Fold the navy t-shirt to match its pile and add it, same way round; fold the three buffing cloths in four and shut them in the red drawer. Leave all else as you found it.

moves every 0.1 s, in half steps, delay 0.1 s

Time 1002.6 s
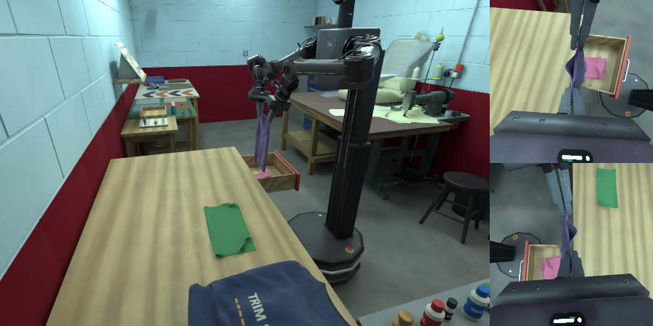C525 R518593596502586449408481466003e540548699 L527593575464588530588521543003e595524494

B495455508
B495461508
B496466507
B497473505
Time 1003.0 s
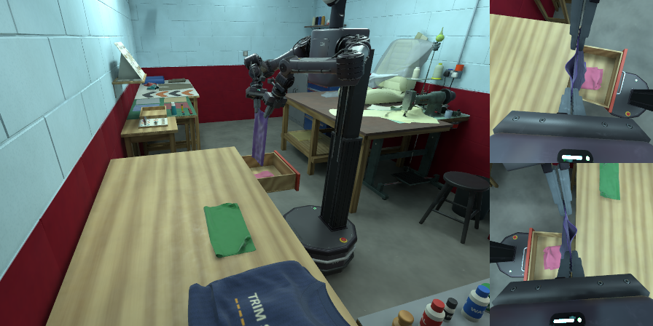C525 R516593614503586449409482463003e535548717 L525593593464588529587521545003e596524513

B498480504
B499487502
hold
hold
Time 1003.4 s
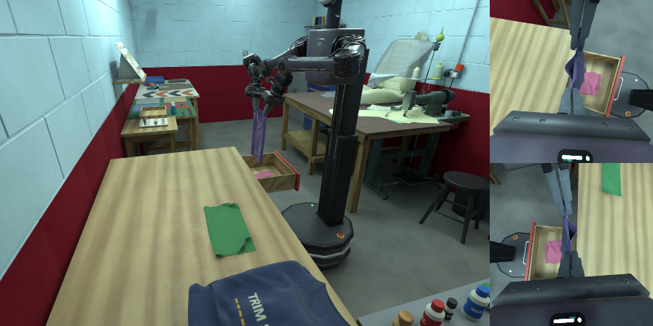C525 R515593622504586449409481462003e532548725 L524593601463588529586521546003e596524522

hold
hold
hold
hold
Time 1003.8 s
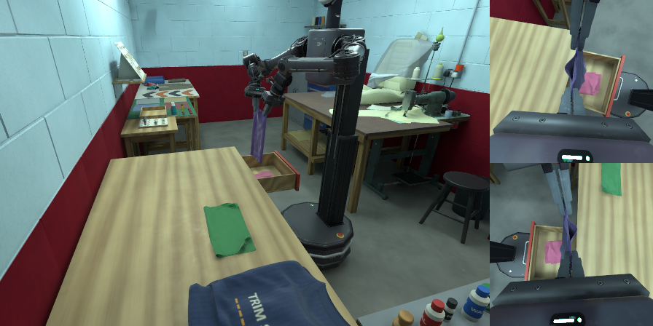C525 R515593620504586449409482462003e532548725 L524593600463588529586521546003e596524522

L503498504498500499500
hold
hold
hold
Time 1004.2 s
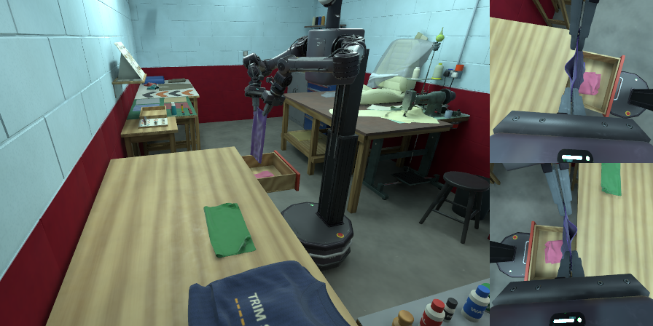C525 R515593621504586449409481462003e532548725 L524593601463589528586521546003e595524522

hold
hold
hold
hold
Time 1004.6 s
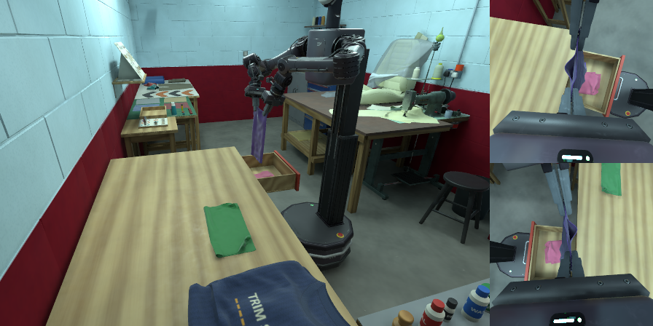C525 R515593621504586449409482462003e532548725 L524593600463589528586521546003e595524522

hold
L502498501
hold
R503500502 L503500502
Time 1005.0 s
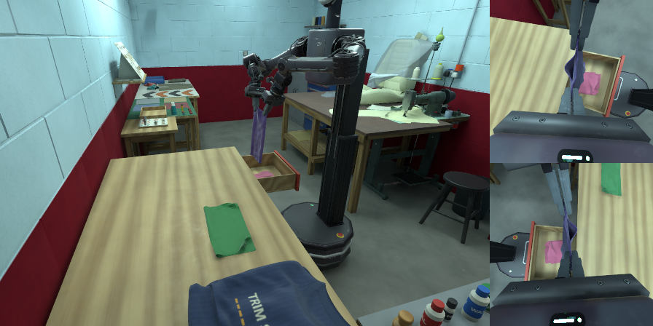C525 R515593621504586449409481462003e532548725 L524593600463589528586521546003e595524522

R509502505 L507502504
R516506509501502498500e499490511 L514508508501502498500
R523512513e501486519 L521514512501504498500
R530518519501502498500e509496521 L530518517501504498500
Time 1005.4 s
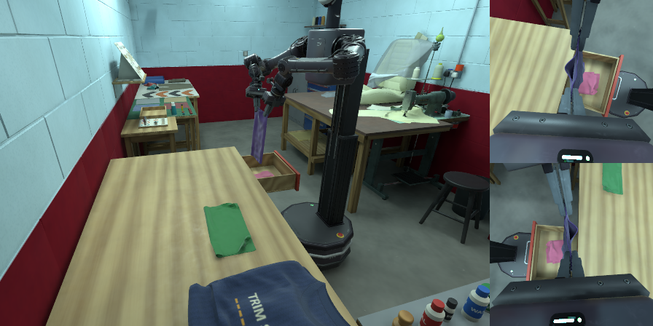C525 R517594622504586450409482463003e532547727 L526595601464589529587520545003e595524522

R539526524502502497500e517508523 L538524519502504497500
R545530526502504497500e519512522 L541530521502506497500
R545532526503504495500e520510525 L540532523502508497500
R542530524503504495500 L539530520501506494500
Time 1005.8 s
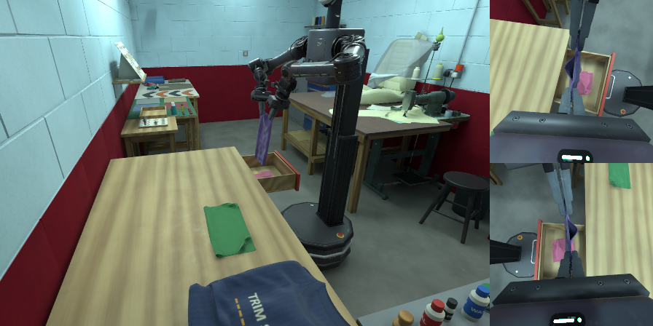C525 R525601627504587451408485465003e536548732 L534601606467589532589518542003e597527522

R538530522502504497500 L538528519501506494500
R538530522502502497500 L538530519503504495500
R539528520503500495500 L540528518502502497500
R539526520503500495500 L540526518500502496500
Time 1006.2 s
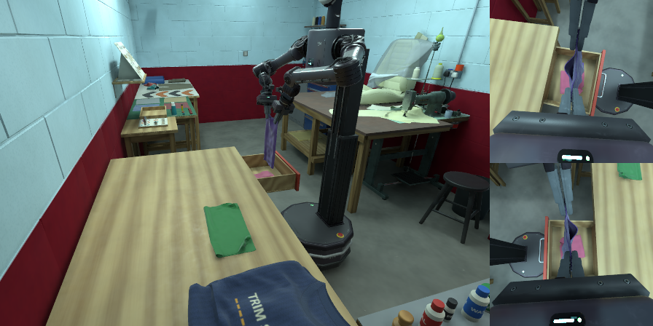C525 R534607631506587452406489467003e540550737 L542607610472590534591513539003e598530523

R539524520503498495500 L540526515501502494500
R538524519 L537526516503502495500
R532526516502498497500e517514510 L533524514503502495500
R527524513503498495500 L528524511
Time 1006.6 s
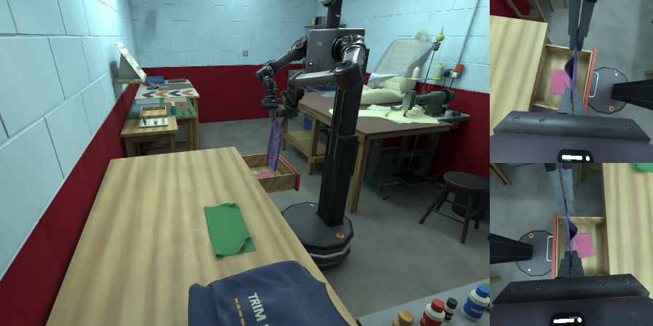C525 R542613635510588453406492466003e544551741 L550613614476590536592509538003e599534523

R519522511503498495500 L522524510500500496500
R510522506 L511522504500500496500
R499524502 L498522499
R488522498499502502500 L489522496499500502500
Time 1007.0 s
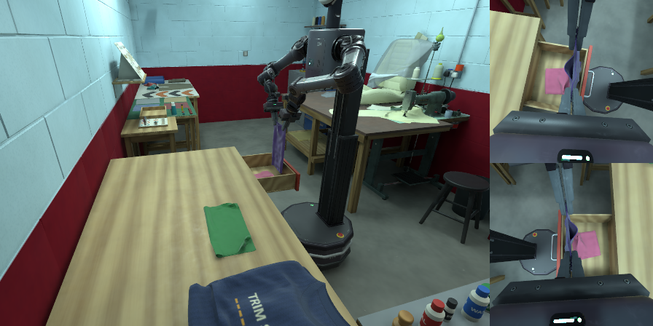C525 R545619637513588455407495465003e546554742 L553619615478590537592507538003e600537524

R480520495 L481522494498500503500
R475520495498500503500 L475520491498500503500e488502505
R472520493498500503500 L474520490498500503500e488500505
R472520493500502504500 L473520491498498503500
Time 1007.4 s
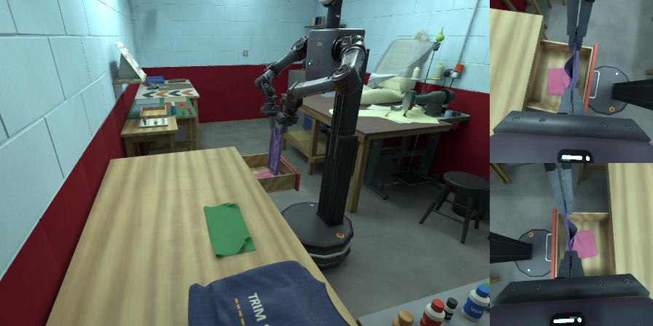C525 R540624635511588453406493465003e547555741 L548624614476590536592509538003e598539525

R472520493499502506500 L473522491498498503500
R470522492 L471522491497498505500
R468522491497502505500 L469524490497500505500
R468524491497502505500 L469526490497500505500
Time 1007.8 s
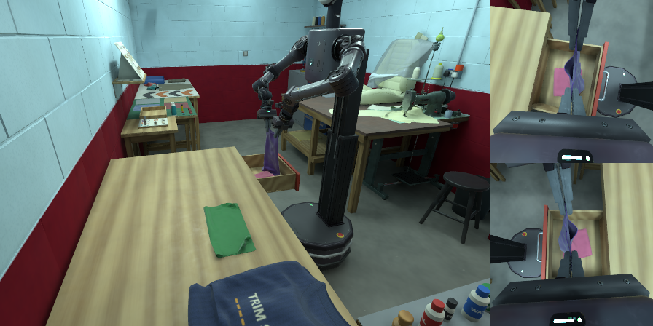C525 R533629633508588452406490466003e546557738 L541629612473590534591513539003e597540526

R468528491499502506500 L469526490499498506500
R467528493499502506500 L469528490499498506500
R470530492498502508500 L469530490496498507500
R472530493 L471530491496498507500
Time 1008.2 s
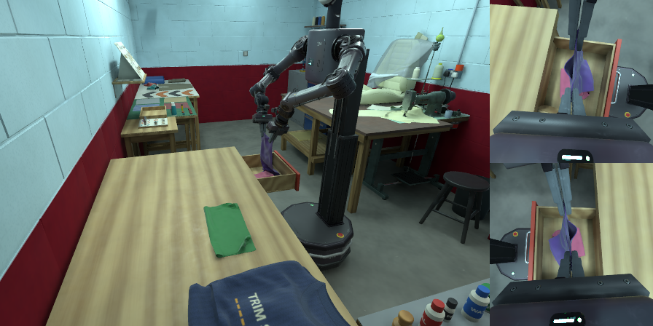C525 R525635631503587451406485468003e546559736 L534635610469589533591517539003e595543528

R475526495497502505500 L476526493
R481520496 L482520495498500503500
R489512499 L489512496
R496506500501500503500 L495506497499498502500
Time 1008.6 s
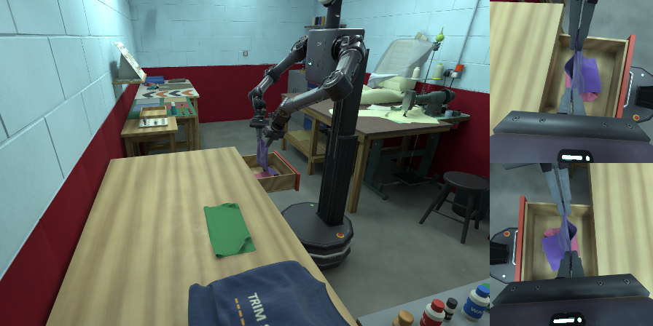C525 R520641630501586449407482469003e546561733 L529641608466589532590520539003e593546531

L499502497
L501500498499500502500
R502498501
hold
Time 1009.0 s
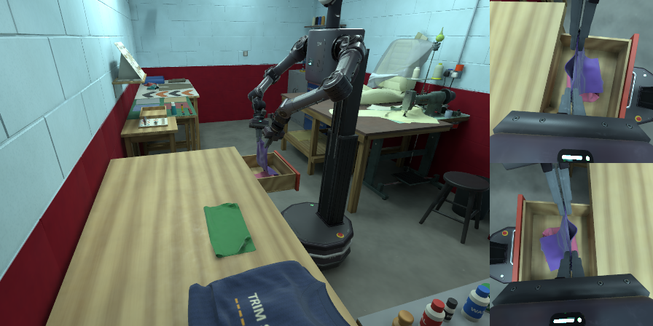C525 R520641630500586450407481469003e546561733 L528641608465588531589521540003e593546531

hold
hold
hold
R497498501499500502500 L501500498
R494500499 L495500497
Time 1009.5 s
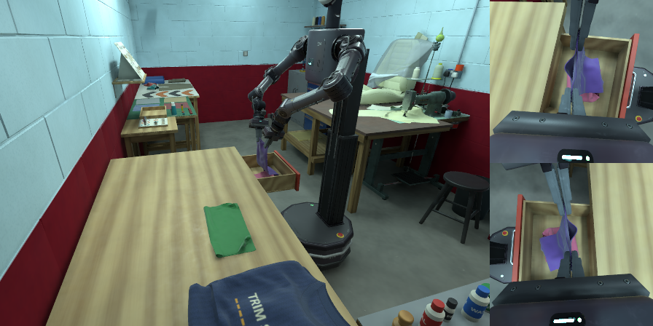C525 R520642630500586450407481469003e546561733 L528641608465588531589521540003e593546531

R488502498499502502500 L489502496499500502500e486496504
R481502496 L482504495
R477502496498500503500 L481504494498500503500
R477502496 L479504493
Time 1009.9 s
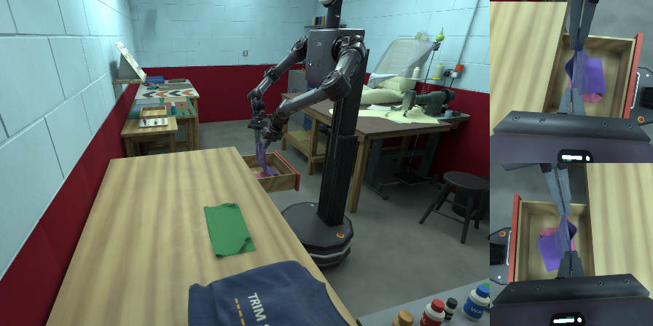C525 R517642629499586449407480470003e546562731 L525642607464588531589522540003e591546532

R478504494500502504500 L481504494498498503500
R478504494500502504500 L479504493
R480504495 L482504492
R481502496498500503500 L482504492498500503500
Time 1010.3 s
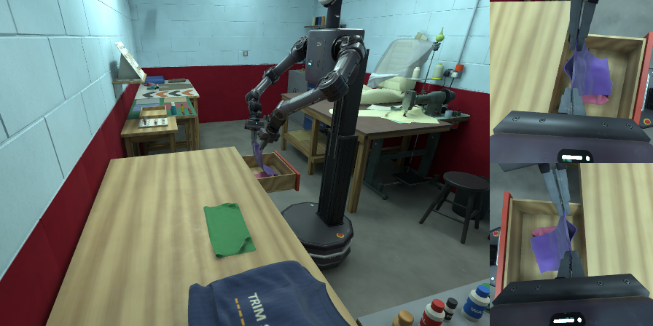C525 R512643627496585448407478470003e545562729 L520643606462588530588524540003e589547533

R485502498 L487502495
R491502500 L495502497
L498500499
hold
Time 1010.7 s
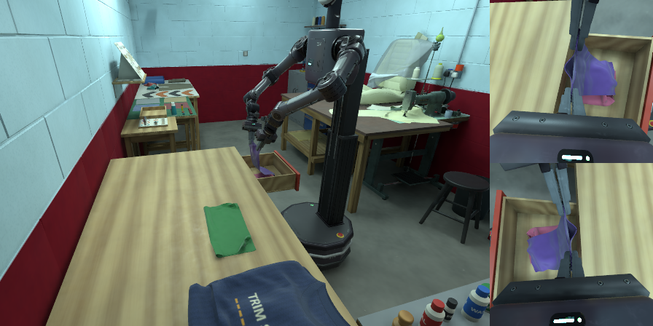C525 R508644626495585447407476470003e544562727 L517644605461587530588526540003e588547534

hold
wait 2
R499500502 L501502498498498499500
R497506501 L499506497
R493514501501498503500 L497514498499496502500
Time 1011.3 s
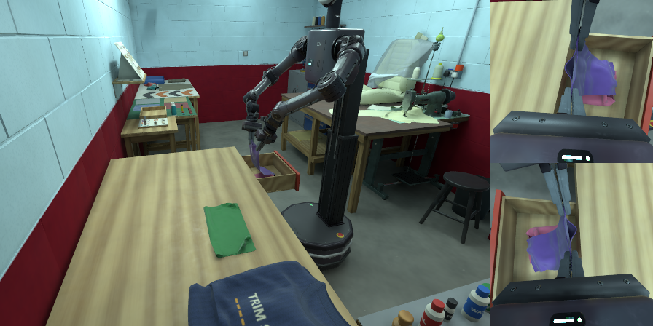C525 R508644626495585447407476470003e544563727 L516644605461587529588526540003e588547534

R488520500 L494522499499496502500
R484526500499496502500 L494528499499494502500
R484532500499494502500 L492532498498492503500
R488534500501494503500 L494534499496492503500
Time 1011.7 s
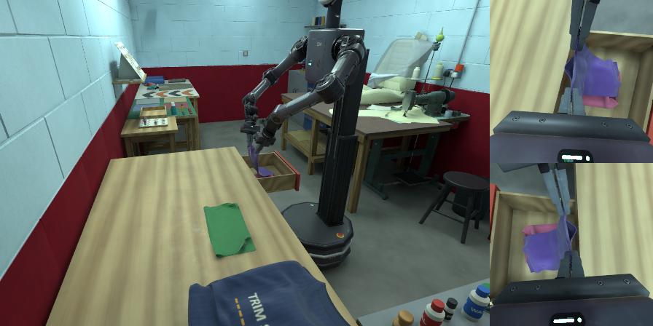C525 R505649626496585447408476469003e543564724 L515649605460587528586526543003e587550537

R493532501502494505500 L498534499497492501500
R496532503502494505500 L503532499496492503500
R499532502502496505500 L504532500496492503500e492514518
R499530502502496505500 L504530500496492503500
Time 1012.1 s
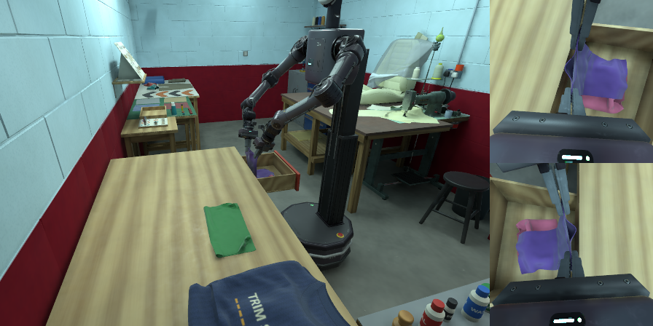C525 R503656625496585447410474464003e543565720 L513656605457587524583528547003e587554540

R501528503502496505500 L504528500496494503500
R506524506502498505500 L512526502496494503500
R516522509504498505500 L519522506496496503500
R525518516 L529518514495496502500
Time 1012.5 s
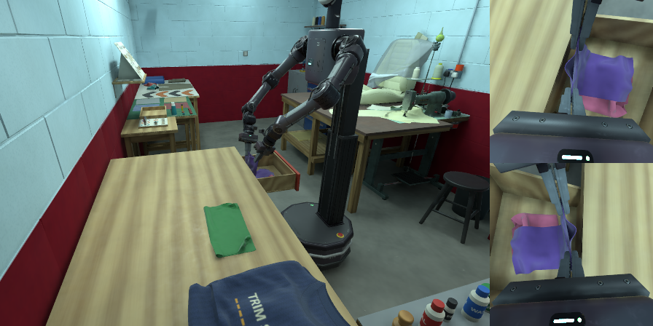C525 R503663625495585448412471462003e544567717 L514663605454587520580531551003e586557543

R533516519503500504500 L536516518
R536516522502500505500 L539516520497498501500
R536518522503498504500 L537516516497498501500
R535518520503500502500 L535518515
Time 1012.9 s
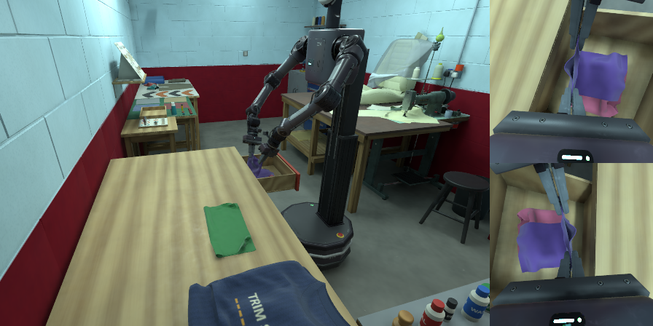C525 R509667629493586449413469461003e547568721 L521667609453587517579532552003e588561545

R531518518505500503500 L533520514
R531520518 L533520514497500498500
R531520518503500502500 L533520514e498510515
R530522519504500500500 L531522515499500497500e498510515
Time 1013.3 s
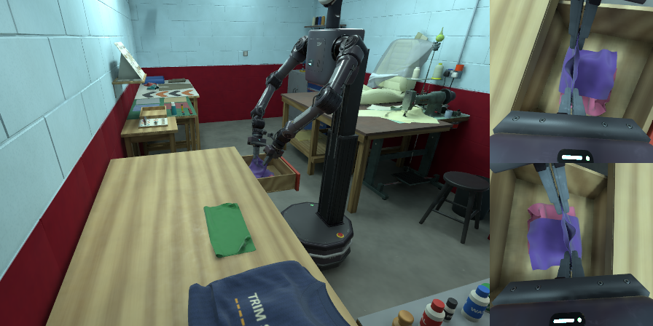C525 R516671632492587451414469460003e550570724 L528671612454587516579533551003e590564547

R529522518505500498500 L531524515503500495500e502512513
R526520515506500497500 L527522513503500495500
R519516511 L521516507500500496500
R514512508504500497500 L516512504502500497500
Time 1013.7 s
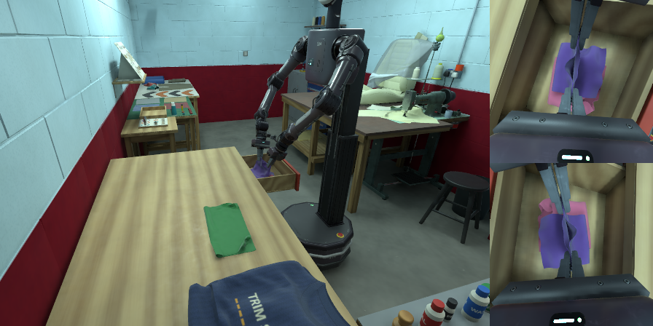C525 R522676636493589454414472459003e552571725 L534676616456588517580530552003e591566549

R510506506 L510508503501500498500
R504502505
hold
hold
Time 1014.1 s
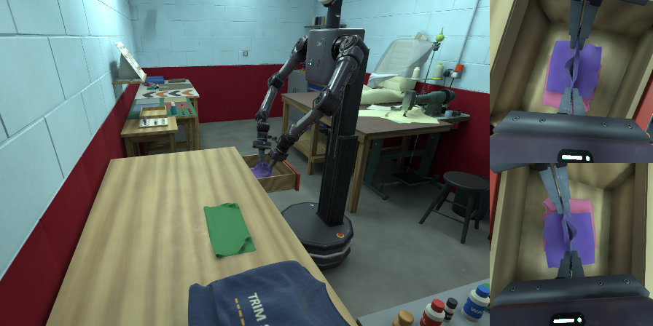C525 R524678637494589456413473458003e553571725 L536678617458589518581528552003e591567550

hold
R498496499 L500496496
R495492497 L496492495
R488486493 L489488491
R483482490499500502500 L482482487499500502500
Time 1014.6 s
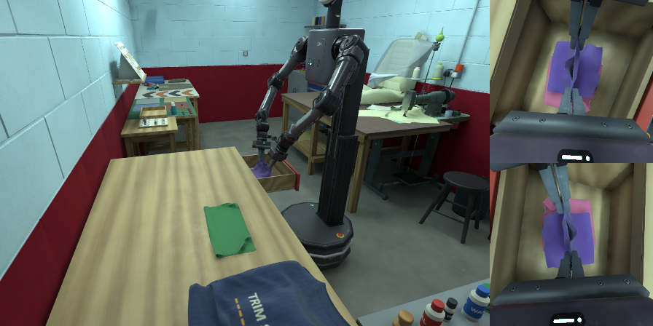C525 R524677636494589456413473458003e553571724 L535677616458589518581528552003e591567550

R476476486496500503500 L477476485
R470472483e478488490 L471474482498500503500
R467470481497498501500 L468472480
R463470479497498501500 L466470479
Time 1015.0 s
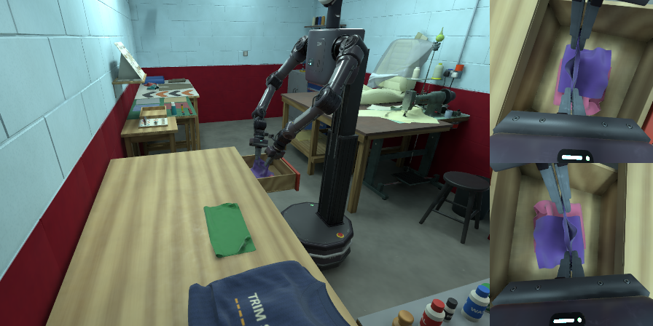C525 R518672633493588454414472459003e550570723 L529672613456588517580530551003e590564547

R461468480497500501500 L463468477499500502500
R459466479496500500500 L460468477501500503500
R461468480495498497500 L462470478503500504500e487480490
R464474482495498497500 L466476479
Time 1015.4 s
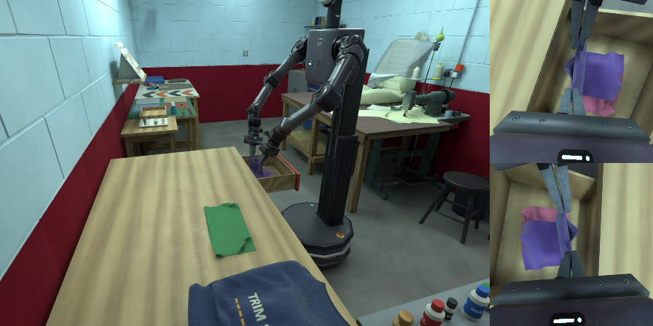C525 R509666629494587451414471459003e546568720 L520666608455587518580531551003e589561545

R470484483 L475488484502500501500
R479496488499500502500 L482498487
R485506494498500503500 L489508491499500502500
R492512498 L494514494498498503500
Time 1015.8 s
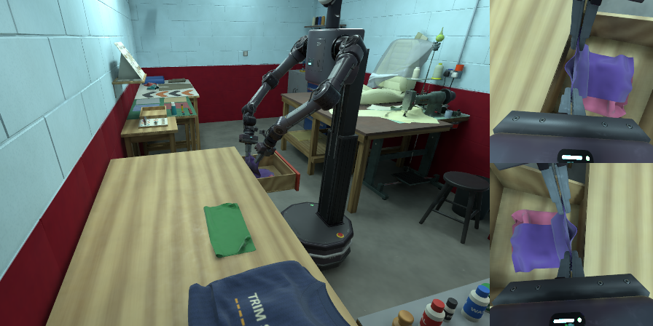C525 R503664625495586449414471459003e543567716 L514664605454587519580531552003e587558544

R501516503499502502500 L503518502498498503500
R510518506501502503500 L511518504
R519518511 L520520509496500500500
R524518514500500504500 L525522512
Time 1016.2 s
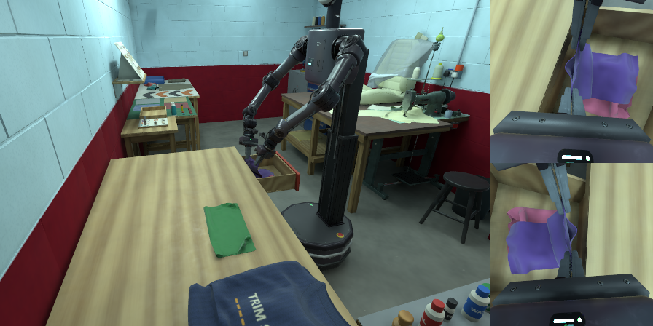C525 R504668626494586449414469460003e544568714 L515668605452586518579533552003e587560546

R528522516502500505500 L531524515497498501500
R531526518 L535526515497498501500
R535528520503502502500 L539528517
R538528522505502503500 L539530520497500498500e502516517
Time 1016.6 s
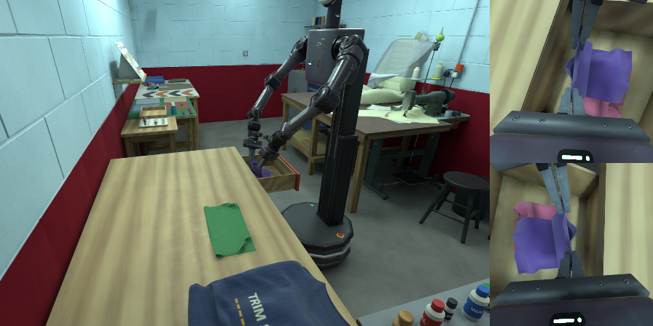C525 R510674629492586449414468460003e547570717 L521673609452587516579534552003e588563548

R537526521506500501500 L536526518497500496500e500512516
R530520517507500499500 L531522515500500496500e502510513
R524516514506500497500 L525518512503500495500
R522514510506500497500 L525516509503500495500
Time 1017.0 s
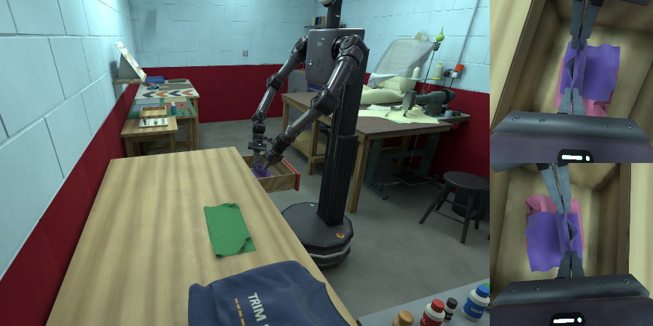C525 R517679633491588454414470459003e550572719 L528679612455588516580532551003e589566551

R517510507506498497500 L519510506503502495500
R510506506505498498500 L513506505
R507502504503500499500 L508504502501500498500
R505500503503500499500
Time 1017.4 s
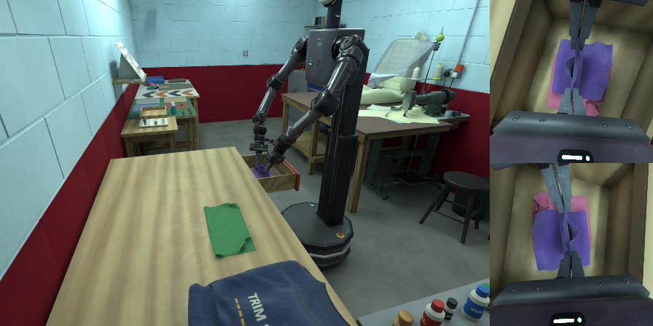C525 R520681634494590457414473457003e551572718 L531681614458589518581528551003e590567552

hold
hold
R499500502
hold
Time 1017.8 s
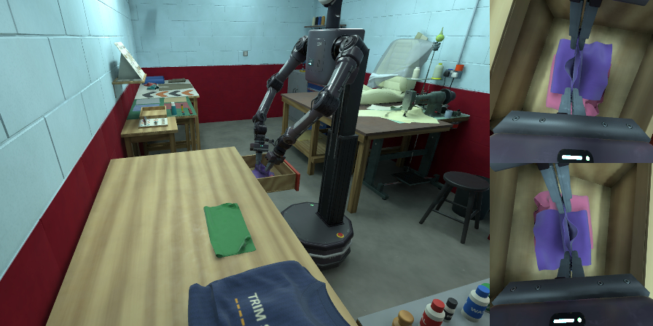C525 R520681634494590458414474457003e551572718 L531681614458589518581528551003e590568552

hold
R502498501
hold
R509498505501500498500 L510498503500500496500
R516498509504500493500 L517498507502502492500
R522498514506498490500 L524498511506502490500
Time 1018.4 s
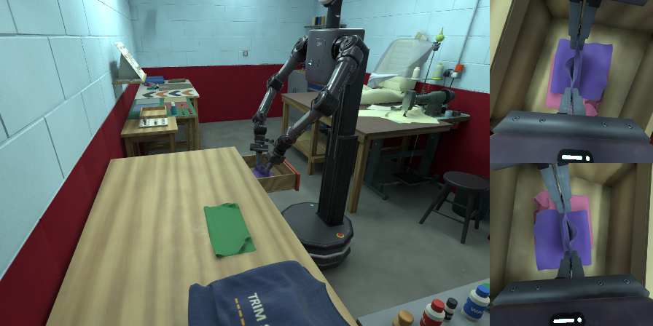C525 R520681634495590458413475457003e551572718 L532681614459589519582527551003e590568552

R526496515509496489500 L527498513507502488500
R526496515508498491500 L527498513507502488500
R523496513507498492519 L524498511506502490519
R516498509504498493500 L517498507502502492500
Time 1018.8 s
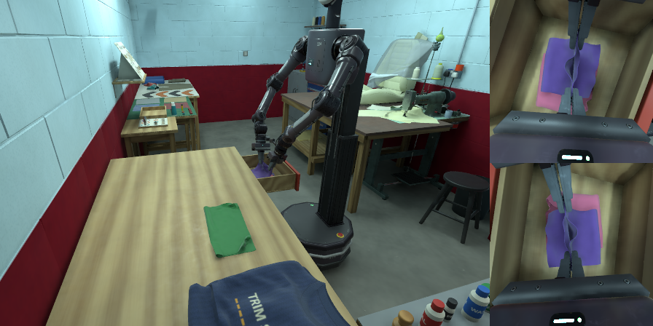C525 R525681637502592462412483455003e550572719 L537681617467591523584518551003e591567551

hold
hold
hold
L501498503
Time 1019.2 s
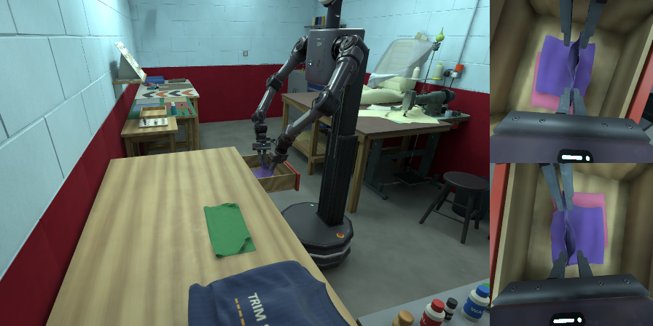C525 R527681638505593464412487454022e550572719 L539681618470592524585514550013e591567551

hold
hold
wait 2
R503500502501500498500 L503500502503500499500
R507498504503500495500 L505498503505500496500
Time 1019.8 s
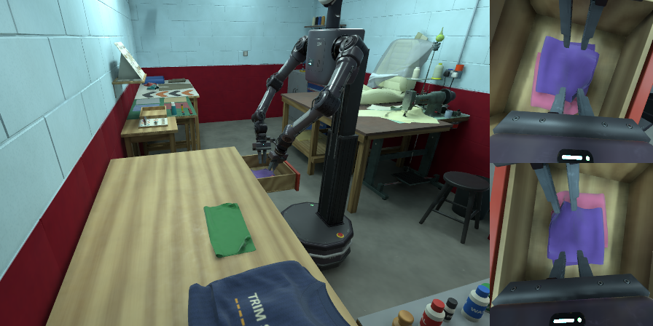C525 R527681638505593464412487454022e550572719 L538681618470592525585514550022e591567551

R510496503504498493500 L510498503504502493500
R511496504504498493500 L511496504505502491500
R514496508507498492500 L515494506505502491500
R517492510507498492500 L518492508505502491500
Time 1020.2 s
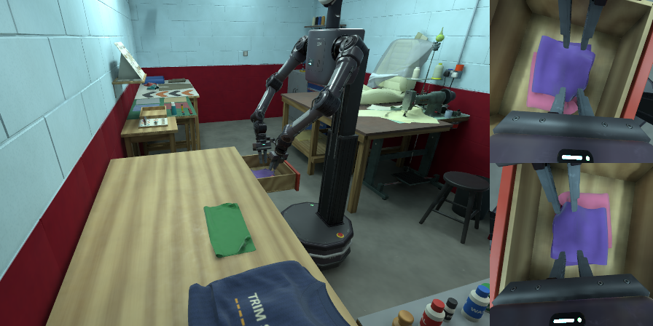C525 R529681639510593466412492453022e549572717 L540681619475593528586508550022e590567551

R517490510504500493500 L519490511504502493500
R521486512503500495500 L519486511
R524478511502498497500 L524480511502500497500e497490489
R522466510 L522468510502500497500
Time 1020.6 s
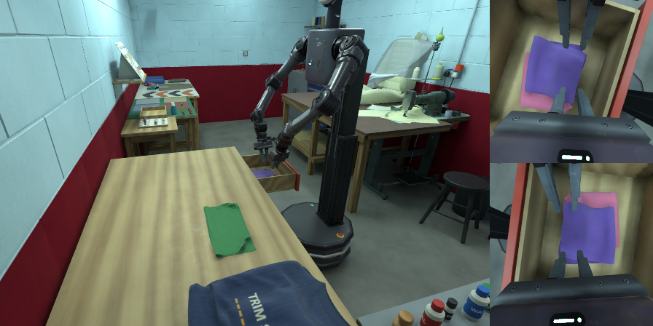C525 R532679641515594470412499452022e549571718 L544679621480593531587503549022e591567550

R517456510501500498500 L516454509
R510438506 L512438507
R508424502 L507422504
R506432501 L504432500
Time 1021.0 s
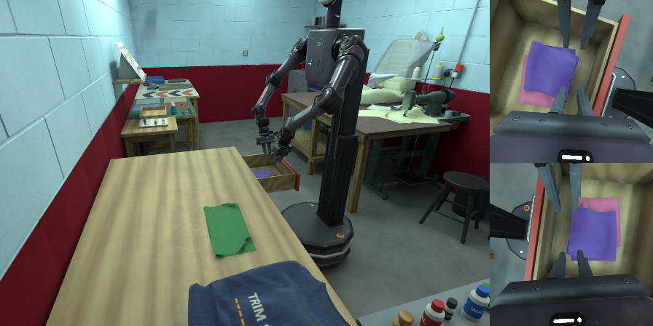C525 R536669643516594470413500452022e549568725 L547669623481593532587501549022e592563545

R503454502 L503454499
R502476501 L502478501
L502492501
Re491494495
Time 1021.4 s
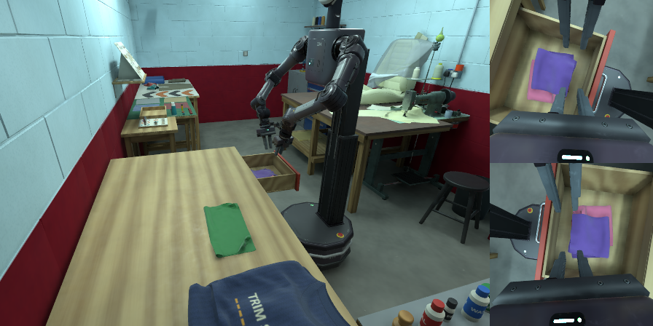C525 R536658643516594470413500451022e548565730 L548658623481593532587501549022e592559540

hold
R502498501 L502500501
hold
hold
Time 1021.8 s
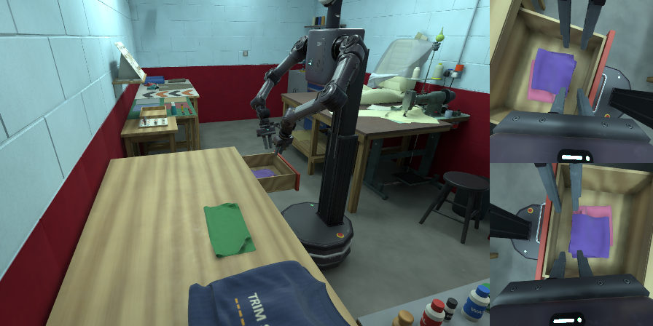C525 R536658643517594470413500451022e547564729 L548658623481593532587501549022e592559540

B500501500
B501505499
B501512497
B502520496
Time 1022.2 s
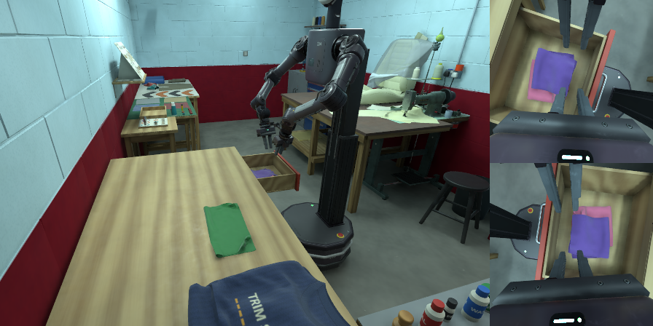C525 R536658643517594470412500452022e547564729 L548658622481593532587501549022e592559540

B503528495
B504534494
B505540493
B506545492
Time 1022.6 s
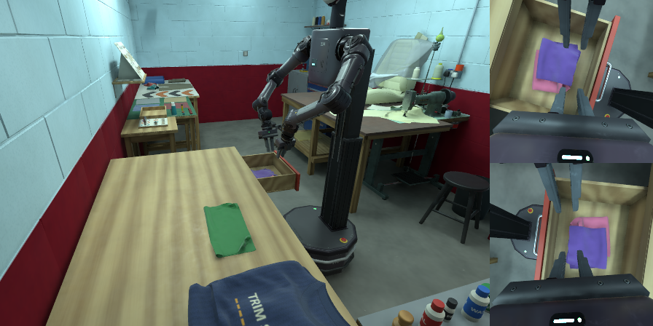C525 R539658631516594470412500453022e550564719 L550658610482593532588501547022e593559529

B506550491
B506555490
B507559489
B508561489
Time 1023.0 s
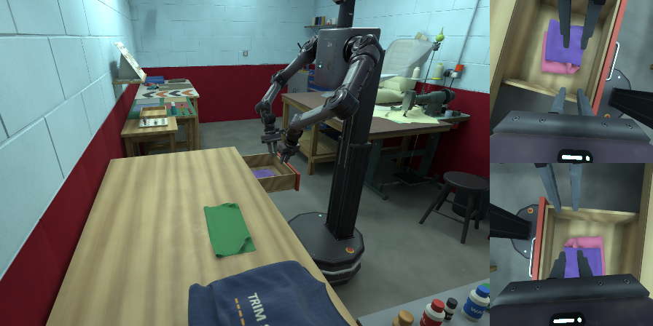C525 R542658611515594469410500456022e556564699 L552658590483593532589501545022e593559508

B508563489
B508565488
B508566487
B508565488
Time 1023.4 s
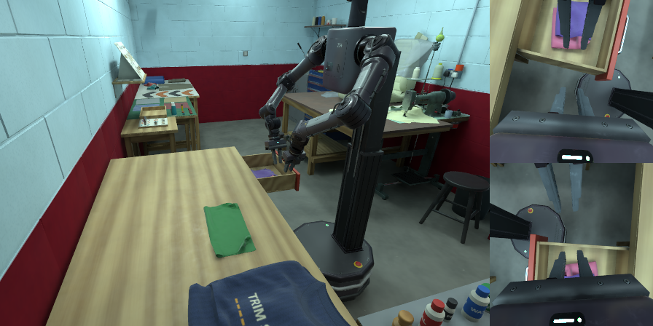C525 R545658585514594469409500459022e562564674 L555658564484593533591501541022e592559482

B508564488
B508563489
B507560489
B507556490
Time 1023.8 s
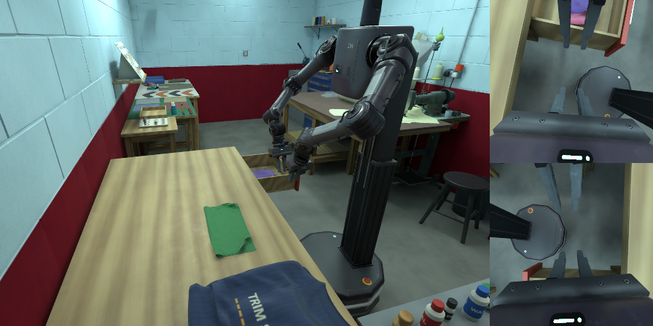C525 R547658560513594469407500462022e568564648 L556658538485593534592501538022e591559454

B506553490
B506548491
B505542492
B504536493
